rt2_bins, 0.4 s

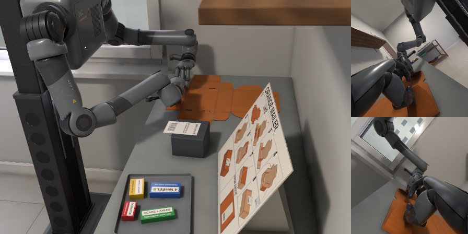R 377 183 36, 0 57 -82, 0 82 57, 4, tips 18 31 106, 25 60 107, 6 44 70, -13 41 63. L 381 262 36, 0 -57 -82, 1 82 -57, 3, tips 18 -32 106, 25 -60 107, 6 -44 70, -13 -41 62. Base. Camera 671 -1241 778, -18 85 -50, 98 18 -5

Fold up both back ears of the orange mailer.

0 128 102 143 77 128 128 209 128 121 129 129 137 130 128 128 130 128 127 131 128 155 143 179 128 128 212 128 136 129 129 119 130 128 128 130 128 128 130 128 128 128
